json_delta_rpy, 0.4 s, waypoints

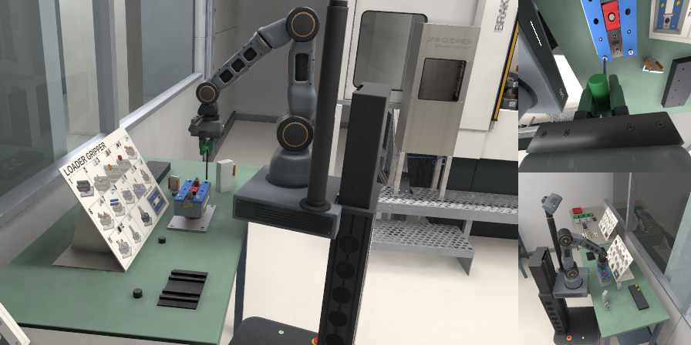R 317 81 1070, 0 0 -100, 98 20 0, 17. Base. Camera -263 1348 1516, 28 -89 -34, -94 -32 6

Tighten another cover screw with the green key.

{"arm": {"position": {"x": -1.4, "y": -1.8, "z": -0.3}, "rotation": {"roll": 0.0, "pitch": 0.0, "yaw": 52.7}, "grip": 0.00}, "base": {"forward": 0.5, "left": 0.0, "turn_left": 0.0}}
